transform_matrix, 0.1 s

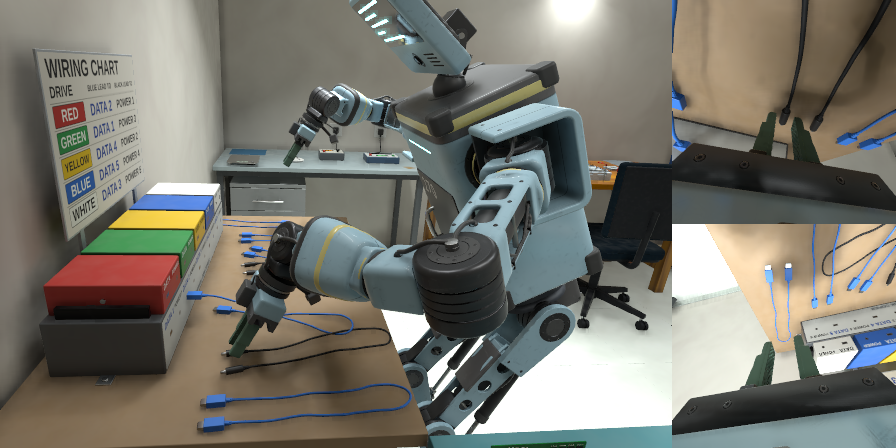R 454 -386 1011, 51 0 -86, -1 100 0, 28. L 541 285 823, 49 7 -87, -14 99 0, 23. Base. Camera 458 948 1288, -11 -93 -34, -99 10 5
right matrix: -0.863 -0.007 0.506 0.454 -0.005 1.000 0.004 -0.386 -0.506 0.001 -0.863 1.011; gripper: 0.028
left matrix: -0.860 -0.138 0.491 0.541 -0.118 0.990 0.072 0.285 -0.496 0.003 -0.868 0.823; gripper: 0.023
base: 0.000 0.000 0.000

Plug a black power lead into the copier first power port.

right matrix: -0.863 -0.007 0.506 0.454 -0.005 1.000 0.004 -0.386 -0.506 0.001 -0.863 1.012
left matrix: -0.860 -0.138 0.491 0.542 -0.119 0.990 0.071 0.285 -0.496 0.003 -0.868 0.817
